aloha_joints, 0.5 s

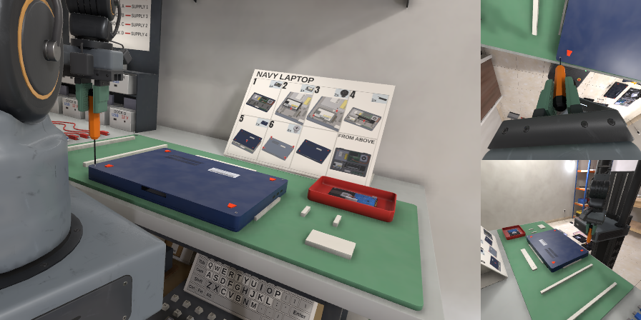R joints -48 12 121 0 47 -167, 310 279 161, 0 0 -100, 58 -81 0, 18. Torso joints 540. Base. Camera -9 -317 257, 78 57 -27, 61 -78 12
[-0.840, 0.218, 2.103, -0.004, 0.818, -2.918, 0.19, 0.540, 0.000, 0.000, 0.000]

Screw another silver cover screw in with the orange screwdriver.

[-0.849, 0.236, 2.088, -0.002, 0.818, -1.928, 0.09, 0.540, 0.000, 0.000, 0.000]
